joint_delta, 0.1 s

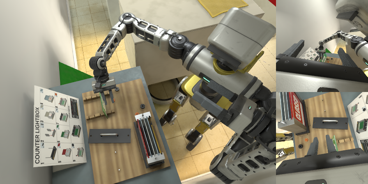R joints 88 85 -88 105 -67 63 -45, 435 -331 1048, 29 49 -82, 86 -51 0, 26. L joints 73 2 0 119 92 -92 160, 298 18 1430, 0 -100 -6, -84 3 -53, 110. Torso joints 471. Base. Camera 576 43 1845, -31 -34 -89, -69 72 -3

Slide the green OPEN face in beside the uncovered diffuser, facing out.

R475522503417542527386500 B500500500
